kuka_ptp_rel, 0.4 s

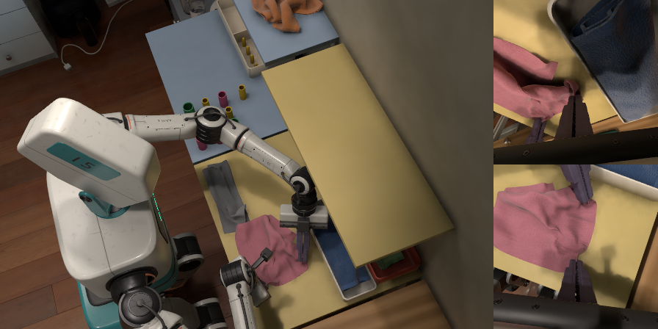R joints 75 61 -100 141 55 -76 72, 328 -195 19, 23 7 -97, 22 -98 -2, 3. L joints 74 -4 -84 54 -80 70 -63, 467 -159 33, -21 -46 -86, 91 -42 0, 2. Torso joints 303. Base. Camera 267 -600 1515, 9 46 -88, 93 -35 -9

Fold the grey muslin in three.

R: PTP_REL {A1 -0.12, A2 -0.04, A3 -0.07, A4 -0.05, A5 -0.17, A6 0.06, A7 0.04}
R: GRIP(5.2)
L: PTP_REL {A1 -0.08, A2 -0.57, A3 -0.07, A4 -1.10, A5 0.04, A6 0.35, A7 -0.81}
L: GRIP(0.0)
